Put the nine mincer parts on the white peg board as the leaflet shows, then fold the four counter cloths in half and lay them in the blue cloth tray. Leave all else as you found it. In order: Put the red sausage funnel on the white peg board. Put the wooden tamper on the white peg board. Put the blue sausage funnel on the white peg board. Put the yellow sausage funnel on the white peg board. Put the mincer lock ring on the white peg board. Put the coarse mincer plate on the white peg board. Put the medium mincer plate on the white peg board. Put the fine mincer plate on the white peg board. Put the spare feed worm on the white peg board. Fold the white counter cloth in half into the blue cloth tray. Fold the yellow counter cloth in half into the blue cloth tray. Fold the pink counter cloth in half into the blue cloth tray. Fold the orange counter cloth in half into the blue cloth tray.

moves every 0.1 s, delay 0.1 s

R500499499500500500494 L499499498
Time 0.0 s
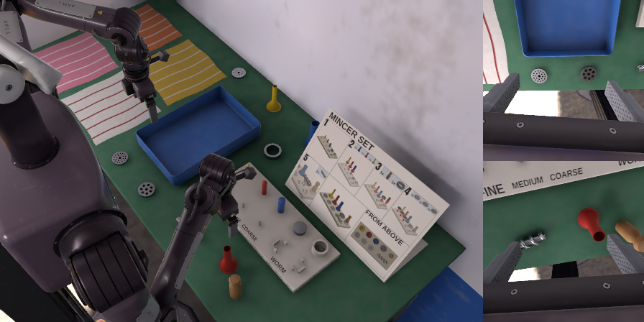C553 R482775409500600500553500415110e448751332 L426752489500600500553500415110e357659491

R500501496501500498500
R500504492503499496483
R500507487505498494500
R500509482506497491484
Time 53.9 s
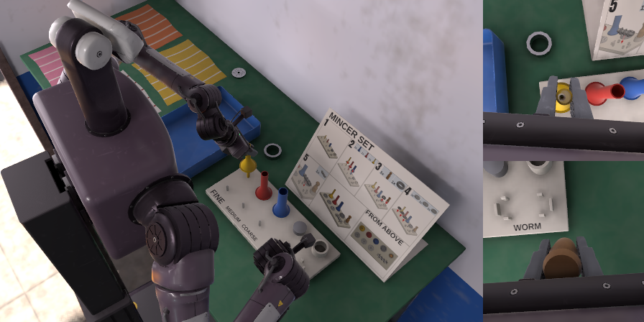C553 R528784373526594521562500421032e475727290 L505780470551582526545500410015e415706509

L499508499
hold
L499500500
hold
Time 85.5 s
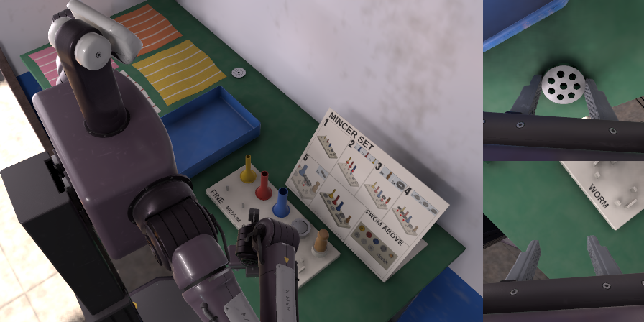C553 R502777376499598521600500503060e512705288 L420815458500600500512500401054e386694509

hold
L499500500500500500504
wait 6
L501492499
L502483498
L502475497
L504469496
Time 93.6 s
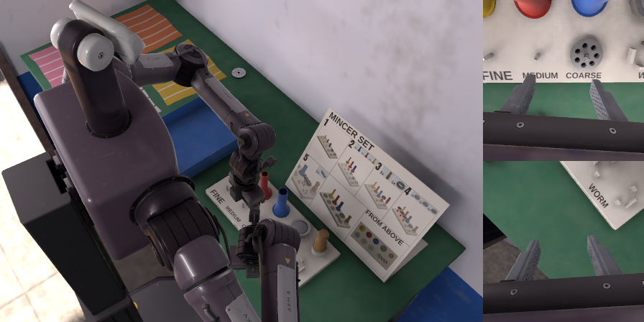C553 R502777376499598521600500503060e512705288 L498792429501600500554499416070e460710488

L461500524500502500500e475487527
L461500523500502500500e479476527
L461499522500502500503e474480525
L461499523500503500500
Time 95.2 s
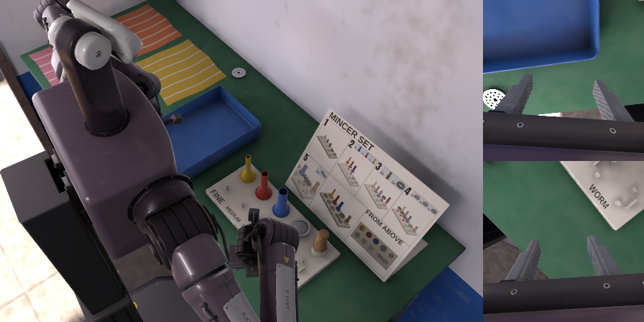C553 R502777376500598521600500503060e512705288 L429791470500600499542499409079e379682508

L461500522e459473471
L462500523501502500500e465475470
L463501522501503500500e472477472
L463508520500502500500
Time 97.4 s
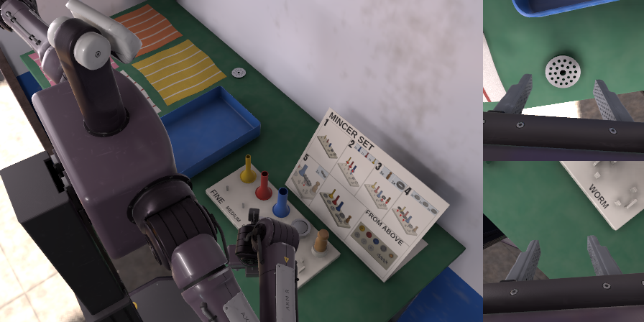C553 R502777376500598520600500503060e512705289 L394804490500600500538500407079e358667492

L499511499e511507511
L499514499e514507514
L500515499
L500514499501500500495
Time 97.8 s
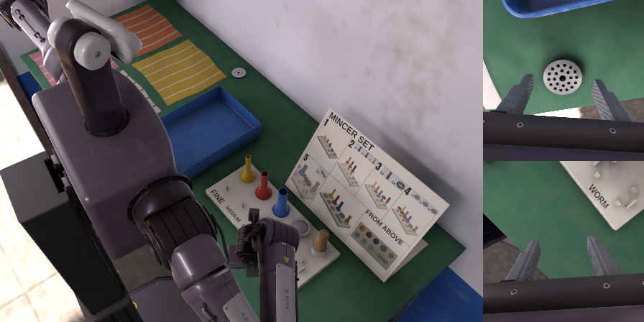C553 R502777376500598520600500503060e512706289 L394810490500600499537499407076e363670497

L499511499
L499508499
hold
hold
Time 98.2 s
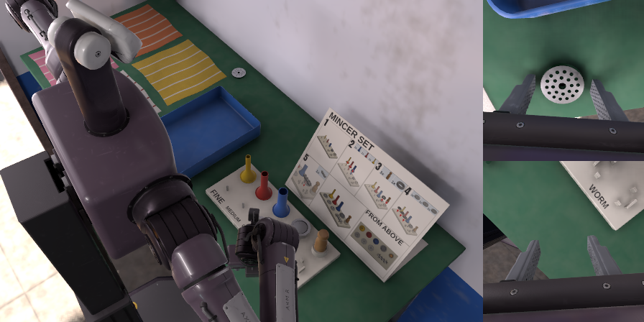C553 R502777376500598520600500503060e512705289 L394815490500600500537500407071e367674500

hold
hold
L500500499500500500493
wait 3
L499499499500500500493
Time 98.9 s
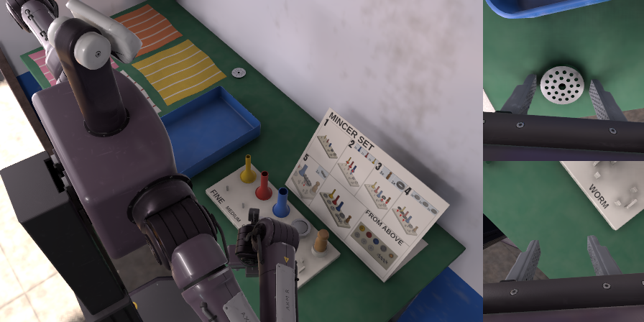C553 R502777376500598520600500503060e512705289 L394815490500600500537500407064e367675501

hold
L500499499500500500493
hold
L500500499500500500493
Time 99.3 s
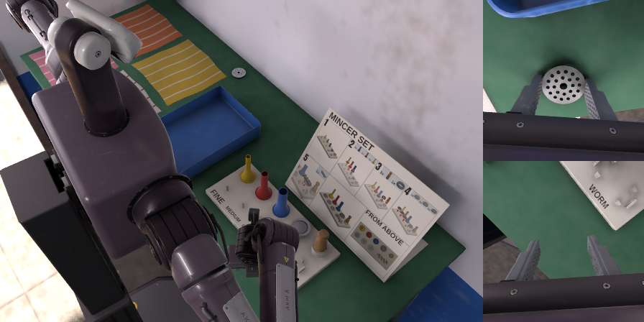C553 R502777376500598520600500503060e512705289 L394814490500600500537500407053e367674500

hold
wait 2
L500492499
L501483498
L502474498
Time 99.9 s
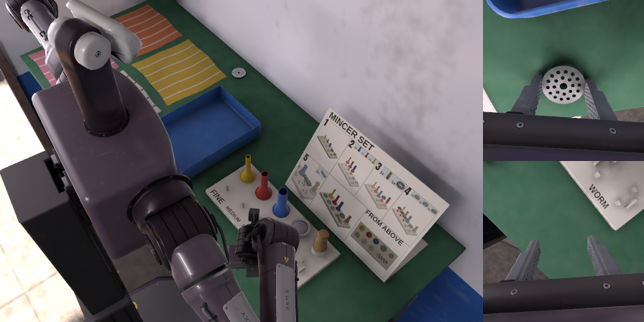C553 R502777376500598520600500503060e512705289 L394813490500600500537500407053e366674500

L504467497
L507462494
L513461491
L524473486500499500500
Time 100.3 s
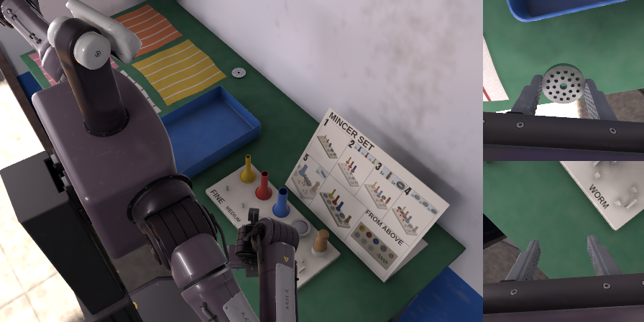C553 R502777376500598520600500503060e512705289 L396799489500600500537500407053e359664492

L535488481500498500500
L540496479500498500500
L541499478500498500500
L540500478
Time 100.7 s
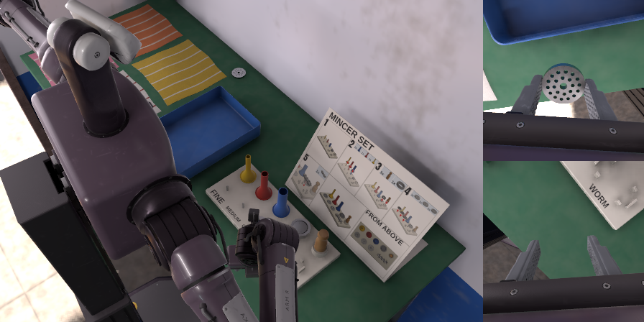C553 R502777376500598520600500503060e512705289 L410792481500600500539500408053e360666494

L540499477500498499500
L540499477
L540500477500498500500
L540500478
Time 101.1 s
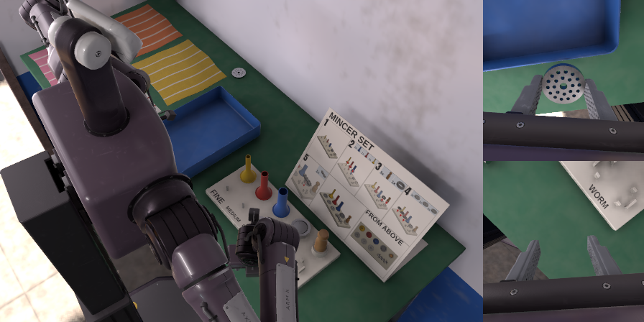C553 R502777376500598520600500503060e512705289 L428792472500600500541500409053e375680506

L540499478500498500500
L540499478500498500500e559527509
L539500478500498500500e560523504
L539499478500498500500
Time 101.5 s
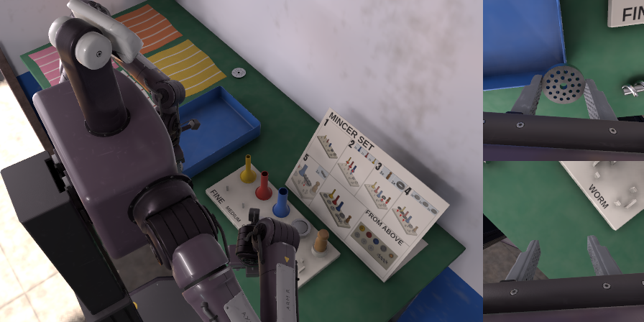C553 R502777376500598520600500503060e512705288 L447792463500600500544500410053e399694512

L539499478500498500500
L540500478500497500500
L540500479500496500500e550511487
L540500480500496499500e551501485
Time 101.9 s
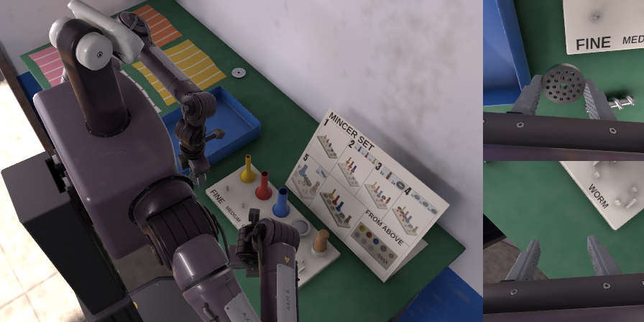C553 R502777376500598520600500503060e512705288 L465792453500600500547500412053e423702510

L541501480500496499500e547499484
L541501481500496500500e541503481
L539502481500496500500e536505479
L533507484e528506480
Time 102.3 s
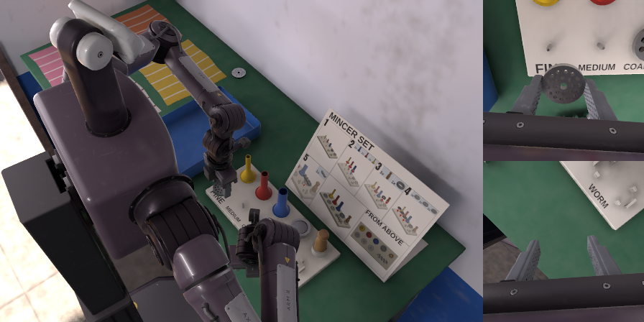C553 R502777376499598521600500503060e512705288 L484793445500600500553500415053e444704503

L526513489500498499500e520507483
L516515494
L508514497
L503508500
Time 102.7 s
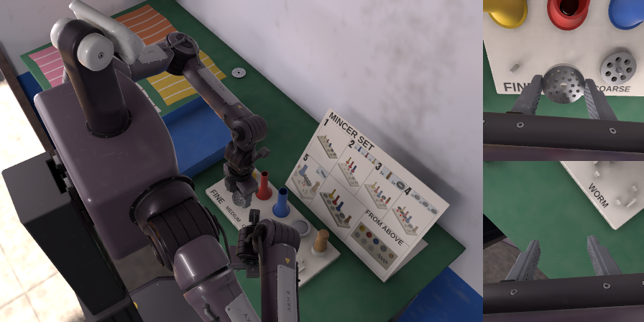C553 R502777376499598521600500503060e512705288 L496798439500600500556500417053e454707495

L500502500
hold
hold
hold
hold
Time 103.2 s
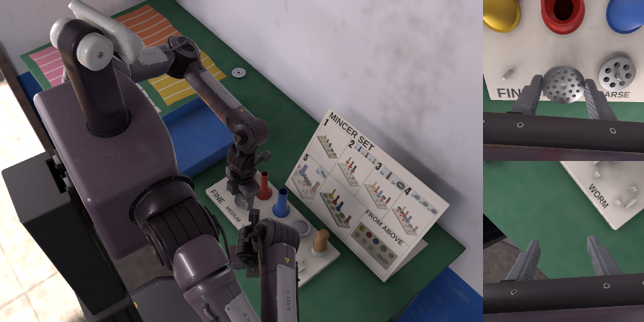C553 R502777376499598521600500503060e512705288 L497801439500600500556500417053e454708494

L498499501
L498499502
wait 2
L498499500
hold
L499500500
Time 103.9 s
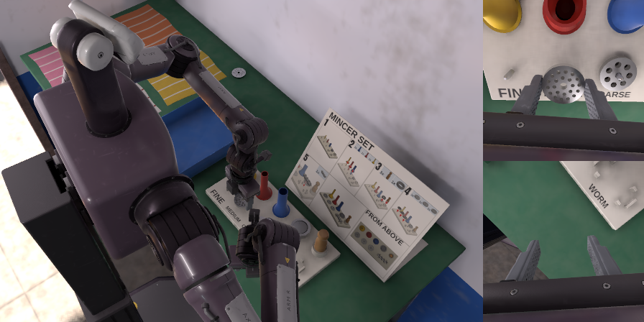C553 R502777376499598521600500503060e512705288 L497801439500600500556500417053e454708494

L499501500
L499502500
L499503500
L499504500
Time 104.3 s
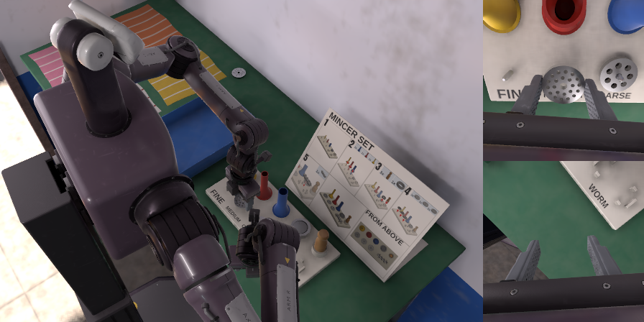C553 R502777376499598521600500503060e512705288 L497802439500600500556500417053e454708494

L499505500
L498505500
L498505500
L498505500
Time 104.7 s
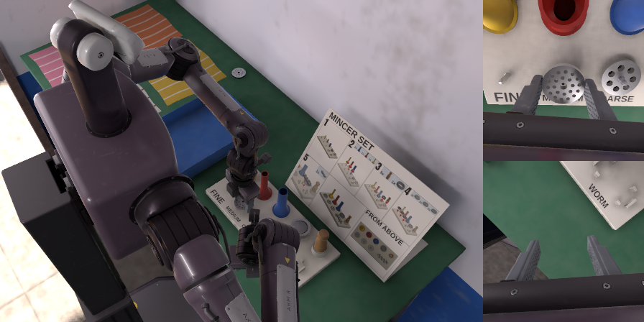C553 R502777376499598521600500503060e512705288 L497804439500600500556500417053e454709493

L499505500
L499504500
L499504500
L499505501
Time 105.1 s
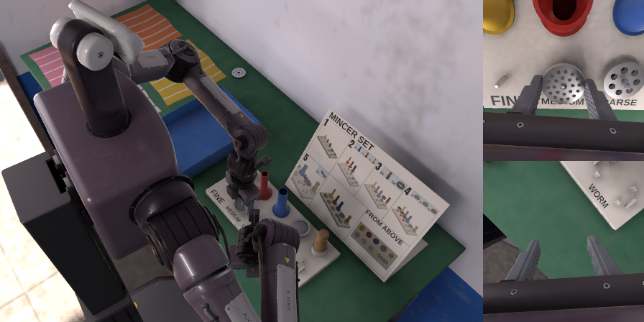C553 R502777376499598521600500503060e512705288 L497807439500600500556500417053e454710493

L499505501
L499504500
L498503500
L498503500
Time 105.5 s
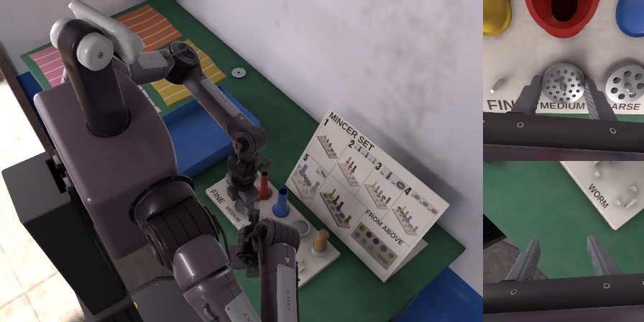C553 R502777376499598521600500503060e512705288 L497809439500600500555500417053e454711492

hold
L499499500
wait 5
L499499501500500500513
hold
hold
hold
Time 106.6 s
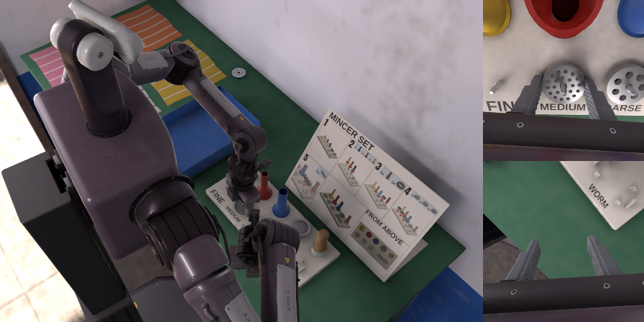C553 R502777376499598521600500503060e512705288 L497809439500600500556500417053e454712492

hold
hold
hold
hold
L498492500
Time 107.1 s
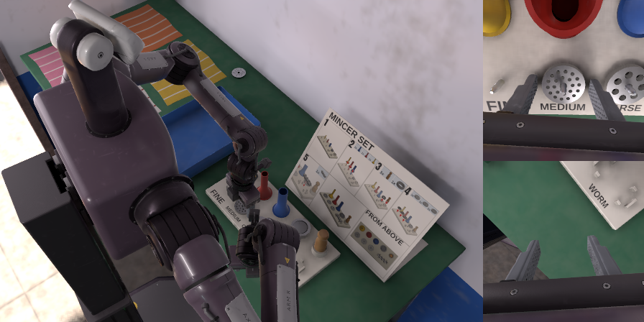C553 R502777376499598521600500503060e512705288 L497809439500600500556500417066e454712492

L498483499
L498474500
L496468501500500500504
L493465509e499477514
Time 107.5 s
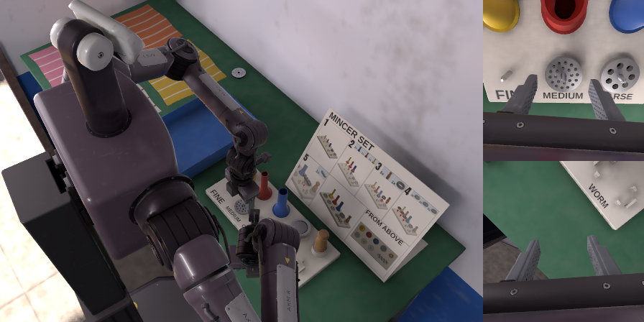C553 R502777376499598521600500503060e512705288 L497801439500600500556500417066e454709494

L489466519500499499507e493469520
L484474530501499498500e480475523
L481484538501499498510e469482524
L480489541501498498500e462487523
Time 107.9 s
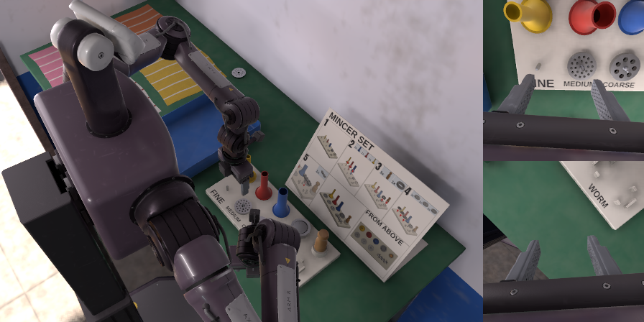C553 R502777376499598521600500503060e512705288 L491788449502600501556500417076e449699502

L481489541502498498503e461488520
L481489541502499498500e460486517
L483490541502499498500
L490492543502498498500
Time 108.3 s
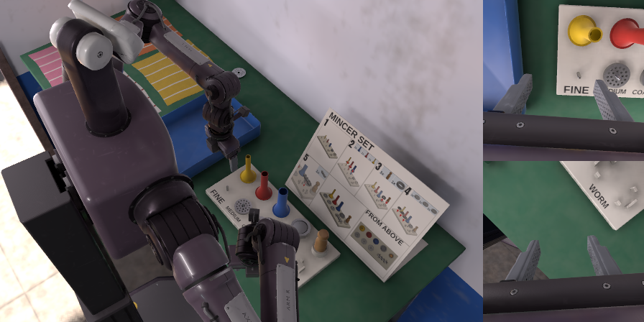C553 R502777376499598521600500503060e512705288 L483783467506600504558500419079e430692512

L499495545502498497500
L507498545503498496500
L513500544503498496500
L516501544503498496500
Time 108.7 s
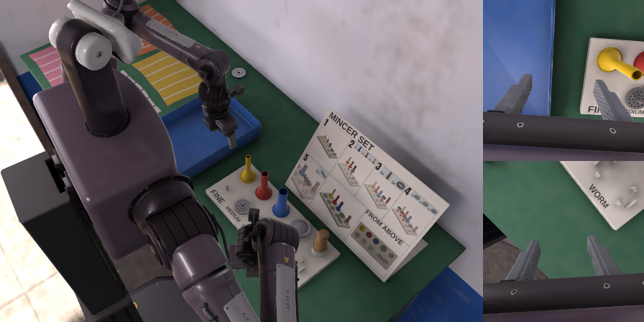C553 R502777376500598521600500503060e512705288 L484782487510599508561500421079e416688515

L515501543503498496500
L513500539503498497500e498496501
L511500533503499497500e500496501
L509500525502499497500e502498500
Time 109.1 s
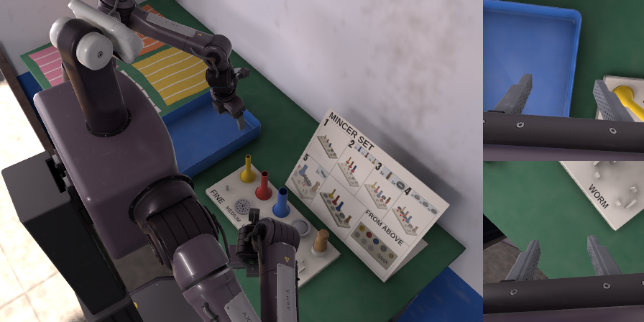C553 R502777376499598521600500503060e512705288 L490782506515598512563500422079e413687515

L506500519502499498500
L503499510
hold
hold
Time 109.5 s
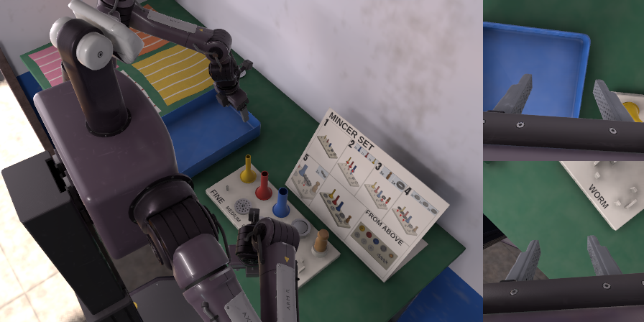C553 R502777376500598520600500503060e512705288 L493782513517598514563500423079e413686515

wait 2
L499500499
L500500498
hold
L499499499
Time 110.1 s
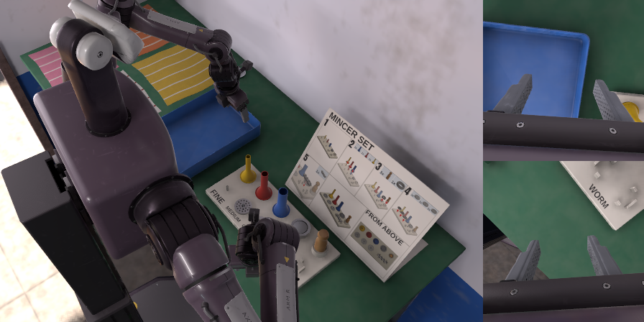C553 R502777376499598520600500503060e512705288 L493783512517598514563500423079e413686515

hold
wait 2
R500500498 B500501500
R500500497e495502498 B500502500
R500499496e492504497 B500503500
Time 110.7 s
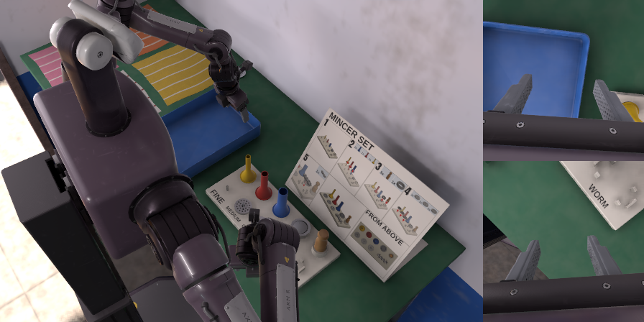C553 R502777376500598520600500503060e512705288 L493783512517598514563500423079e413686515

R501499496e492504496 B500504500
R502500495e491503496 B501506500
R502500494e489503495 B501507500
R502500493e489501494 B501507500
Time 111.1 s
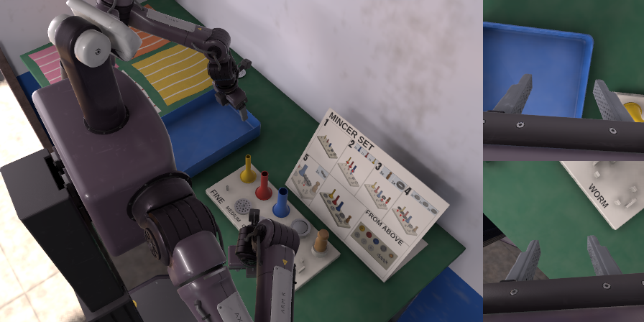C553 R502777376499598521600500503060e507706288 L492782514517597514563500423079e412686517

R503500492e489499493 B500508500
R503499490e490496493 B500509500
R503499490e492493493 B501510500
R504500489e493489492 B501511500
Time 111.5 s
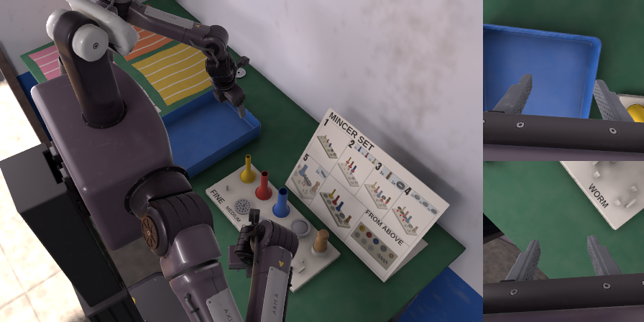C553 R502777376499598521600500503060e500705288 L490783518517598514563500423079e410686520

R505500489e494486492 B501512500
R505500488e494485492 B501513500
R505499488e490489492 B501513500
R505499487e485495493 B501514500
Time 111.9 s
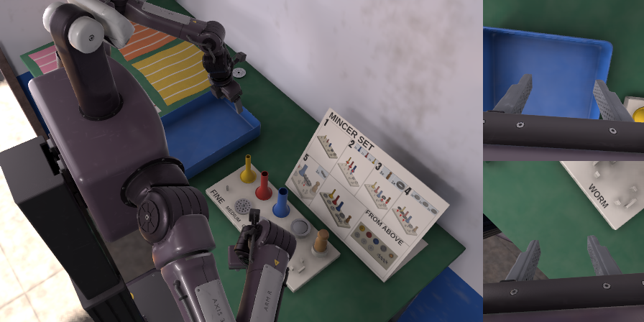C553 R503777376499598520600500503060e495699288 L488783523517598514563500423079e408686525

R505500486e482500494 B501514501
R506500486e481503495 B501515500
R506500485e480503496 B501515500
R506500485 B501516500
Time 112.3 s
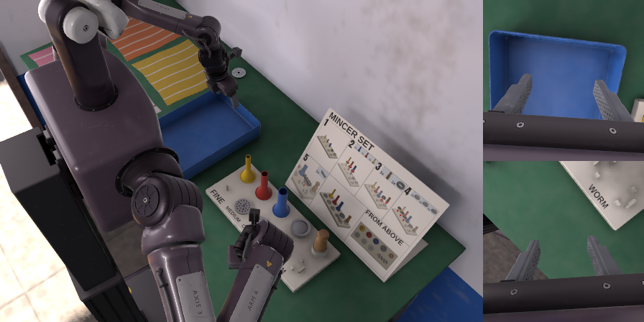C553 R502777376499598521600500503060e483698291 L484782528517597514563500423079e405686530

R506499485 B501516500
R507499485 B501516500
R507500484 B501516500
R507500484 B501517500
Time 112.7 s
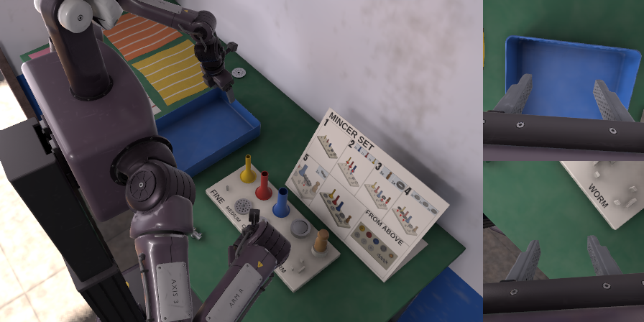C553 R502777376499598521600500503060e470700296 L481783535517598514563500423079e402686536

R506500485 B501517500
R506500485 B502517500
R507499485 B502517500
R507500485 B501516501
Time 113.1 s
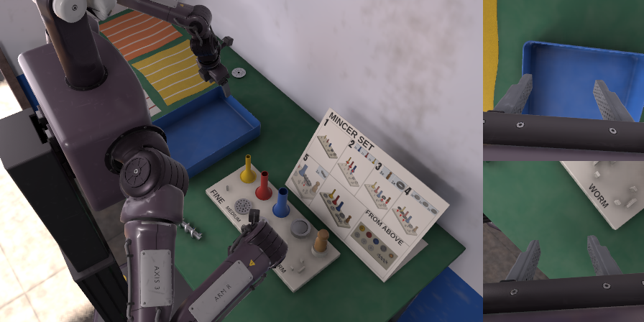C553 R502777376500598521600500503060e460700302 L477782541517597514563500423079e398686543

R506500485 B501516501
R506499485 B501516500
R506499486 B501515499
R506500486 B501515500
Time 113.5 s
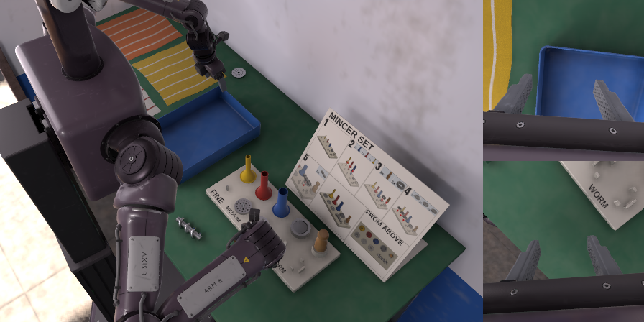C553 R502777376499598521600500503060e453700309 L474783548517598514564500423079e395686550

R506500486 B501515500
R505500487 B501514500
R505500488 B501513500
R505500489 B501513500
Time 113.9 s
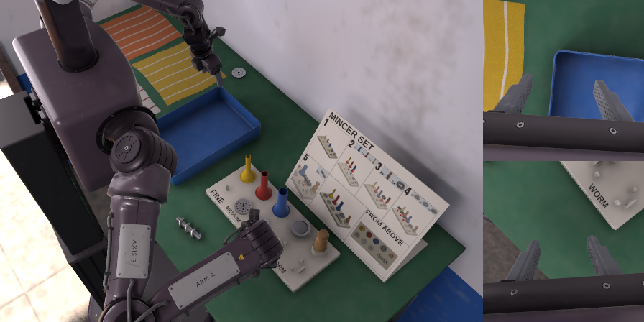C553 R502777376499598521600500503060e448700314 L471783554517598514564500423079e392686555

R505499489 B501512500
R504499489 B501511500
R503500490e501497499 B501510500
R503500491e502495498 B500509500
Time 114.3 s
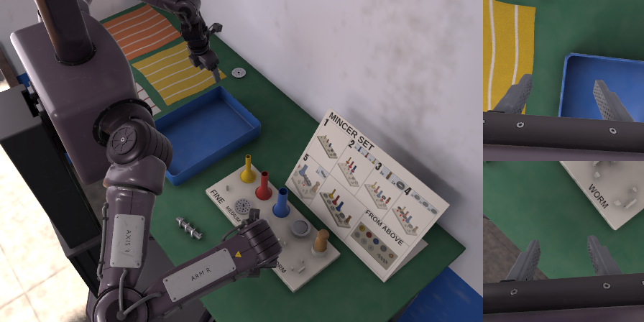C553 R502777376499598521600500503060e444700319 L469783558517598514564500423079e389686560

R503499492e502497499 B500509501
R503500492 B501508500
R502500494 B501507500
R502499496 B500505500
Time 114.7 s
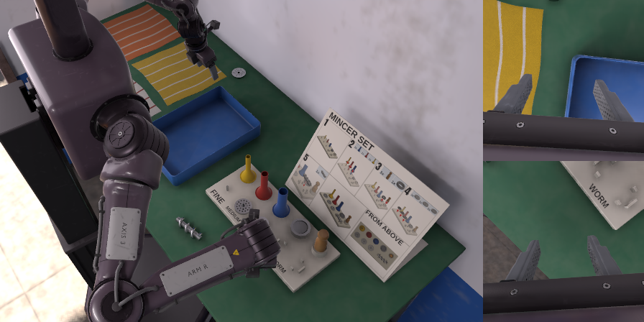C553 R502777376499598521600500503060e442699322 L467782561517597514564500423079e387686564

R501499496 B500504500
R500500495 B500504500
R500500496
hold
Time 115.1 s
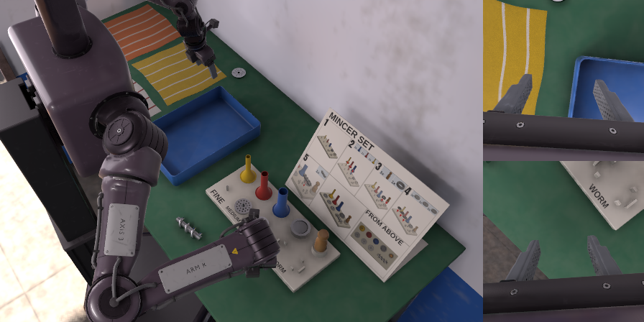C553 R502777376499598521600500503060e441699324 L466783563517598514564500423079e386686565

hold
hold
L504501504
L508504510
